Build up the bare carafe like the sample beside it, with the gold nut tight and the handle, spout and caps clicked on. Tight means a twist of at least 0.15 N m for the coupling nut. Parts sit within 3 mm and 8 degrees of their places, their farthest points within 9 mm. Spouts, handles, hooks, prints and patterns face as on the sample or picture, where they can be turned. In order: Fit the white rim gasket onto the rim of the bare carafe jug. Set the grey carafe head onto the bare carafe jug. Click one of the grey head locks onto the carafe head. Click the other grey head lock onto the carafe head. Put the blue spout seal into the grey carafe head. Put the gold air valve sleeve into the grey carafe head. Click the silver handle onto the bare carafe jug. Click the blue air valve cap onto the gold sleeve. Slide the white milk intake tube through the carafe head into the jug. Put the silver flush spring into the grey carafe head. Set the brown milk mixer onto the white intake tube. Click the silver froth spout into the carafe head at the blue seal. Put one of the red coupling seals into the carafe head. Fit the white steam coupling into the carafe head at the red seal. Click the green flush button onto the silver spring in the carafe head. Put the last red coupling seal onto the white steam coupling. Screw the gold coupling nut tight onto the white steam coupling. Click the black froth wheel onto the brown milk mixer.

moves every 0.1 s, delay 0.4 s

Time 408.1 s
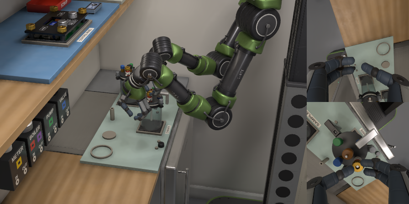C530 R498730674500600500570500428016t500484627i512514630m488519632e573712708 L485721609500600500414499551013t500516629i512485631m488485630e561722621

R501497501500480500500
R501497500500459500500t500499501
R501499500500443500500
R501498501500436500500
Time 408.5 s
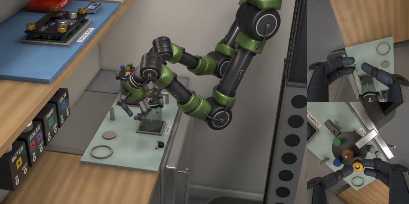C530 R498730674500600500570500428019t500482628i512517630m488519631e573712708 L485721609500600500414499551013t500516629i512485631m488485630e561722621

R501501501499434500500
R501502502499437501500
R500502501499455501500
R500501501499475501500
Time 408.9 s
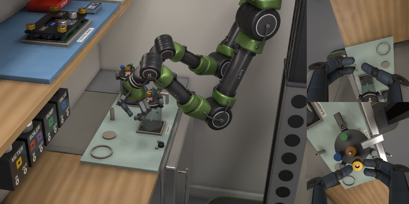C530 R498730674501600500590499456021t500481629i512518630m488519631e576714711 L485721609500600500414499551013t500516629i512485631m488485630e561722621

hold
hold
hold
R502499501
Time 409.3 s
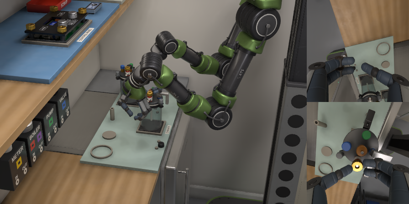C530 R498730674501600500598499518021t500481629i512518630m488519631e579718717 L485721609500600500414499551013t500516629i512485631m488485630e561722621

hold
Rt500504500i500496500m500496500
R502501501t500505500m500495500
R502502501t500505500i500496500m500495500
Rt500499500i500498500m500495500
R501502501500501500500t500505497i500496498m500496498
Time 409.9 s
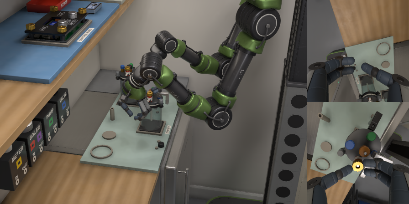C530 R498730674500600500595500531021t500481629i512518630m488519631e579718718 L485721609500600500414499551013t500516629i512485631m488485630e561722621

R501502501500511500500t500514490i500489494m500489493
R501502501500522500500t500523483i500483490m500483489
R501501501500531500500t500521483i500481488m500481487
R501501500501534500500t500521484
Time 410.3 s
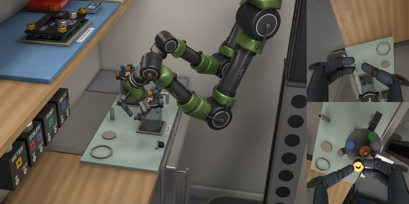C530 R498730674500600500595500531015t500484630i512516631m488515631e579718718 L485721609500600500414499551013t500516629i512485631m488485630e561722621

R502501500501536500500t500520485m500480487
R502501499500535500500t500520486
R502501500500530500500
R502501500500523500500
